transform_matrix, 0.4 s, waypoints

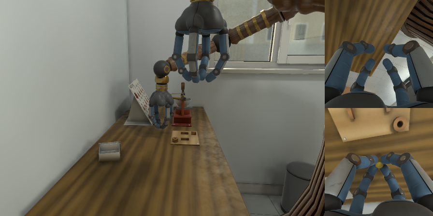R 701 44 73, 1 0 -100, 57 82 0, 15, tips 0 -16 179, 18 1 178, 0 18 179, -17 0 179. L 413 418 367, 0 0 -100, 0 -100 0, 36, tips 0 28 179, 27 0 179, 0 -27 179, -27 0 179. Base. Camera 257 990 420, 41 -88 -24, -91 -42 0
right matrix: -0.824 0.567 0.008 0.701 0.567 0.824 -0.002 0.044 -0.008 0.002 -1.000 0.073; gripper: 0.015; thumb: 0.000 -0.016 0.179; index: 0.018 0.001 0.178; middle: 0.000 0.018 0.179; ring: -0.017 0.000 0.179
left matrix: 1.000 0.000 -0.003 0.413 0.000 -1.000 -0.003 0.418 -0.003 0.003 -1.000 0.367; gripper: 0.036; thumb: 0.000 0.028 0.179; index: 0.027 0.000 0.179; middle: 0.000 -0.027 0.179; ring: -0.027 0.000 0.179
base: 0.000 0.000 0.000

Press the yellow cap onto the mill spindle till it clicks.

right matrix: -0.502 0.865 -0.001 0.699 0.865 0.502 -0.007 -0.048 -0.005 -0.004 -1.000 0.146; gripper: 0.001; thumb: 0.000 -0.007 0.173; index: 0.006 0.000 0.172; middle: 0.000 0.003 0.172; ring: -0.003 0.000 0.171
left matrix: 1.000 0.000 -0.003 0.413 0.000 -1.000 -0.001 0.417 -0.003 0.001 -1.000 0.367; gripper: 0.035; thumb: 0.000 0.027 0.179
